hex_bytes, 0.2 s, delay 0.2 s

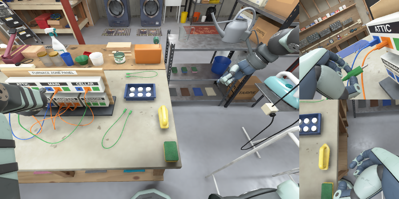R 269 325 373, -76 57 -31, 28 72 64, 20, tips 14 17 91, 14 62 92, 5 37 62, -8 34 55. L -611 476 376, -37 82 44, 92 40 4, 3, tips 15 -27 90, 15 -48 91, 6 -38 53, -8 -36 47. Base. Head -8 49. Camera 675, 0 75 66, 100 0 0

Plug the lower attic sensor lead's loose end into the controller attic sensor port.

7FC7FF7FD800800800C0F8008008008008008008008008008008008008B780485B800800800FFF800800800800800800800800800800800800800800800800800
